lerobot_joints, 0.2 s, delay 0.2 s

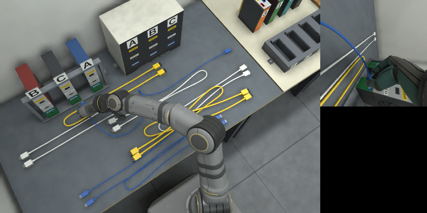R joints 30 37 53 92 12 19 -102, 604 180 78, 63 -1 -78, 8 100 5, 4, tips 12 28 104, 15 51 106, 6 38 52. Torso joints 444. Base. Camera 87 182 1127, 32 -21 -92, -56 -83 0
{"j1.pos": 29.8, "j2.pos": 36.9, "j3.pos": 53.3, "j4.pos": 92.4, "j5.pos": 11.6, "j6.pos": 19.4, "j7.pos": -102.5, "grip.pos": 5, "thumb_x.pos": 12.4, "thumb_y.pos": 27.7, "thumb_z.pos": 104.1, "index_x.pos": 14.6, "index_y.pos": 50.6, "index_z.pos": 106.1, "middle_x.pos": 5.5, "middle_y.pos": 38.3, "middle_z.pos": 52.1, "t1.pos": 443.6, "forward.pos": 0.0, "left.pos": 0.0, "turn_left.pos": 0.0}

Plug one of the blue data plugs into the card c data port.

{"j1.pos": 24.2, "j2.pos": 45.5, "j3.pos": 51.2, "j4.pos": 86.1, "j5.pos": 8.3, "j6.pos": 19.6, "j7.pos": -105.6, "grip.pos": 0, "thumb_x.pos": 14.2, "thumb_y.pos": 41.3, "thumb_z.pos": 99.4, "index_x.pos": 16.0, "index_y.pos": 35.4, "index_z.pos": 100.7, "middle_x.pos": 5.5, "middle_y.pos": 37.8, "middle_z.pos": 52.4, "t1.pos": 443.7, "forward.pos": 0.1, "left.pos": 0.1, "turn_left.pos": 0.0}
